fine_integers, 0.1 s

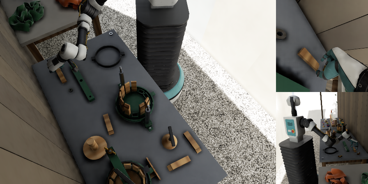R 330 -657 40, -38 -22 -90, 50 -87 0, 22, tips 15 21 125, 15 73 126, 6 44 74, -10 40 66, -22 39 59. Base. Camera 1099 -182 1104, -48 1 -87, 4 100 -1
33012,-65725,4033,28544,7640,-6576,2205,1490,2115,12458,1513,7290,12563,614,4351,7375,-1021,3988,6593,-2176,3947,5914,0,0,0

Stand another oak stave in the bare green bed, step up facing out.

32850,-65934,2476,28537,7646,-6576,2186,1501,2131,12460,1503,7216,12556,582,4305,7348,-1026,3987,6599,-2156,3949,5924,1,-2,-4
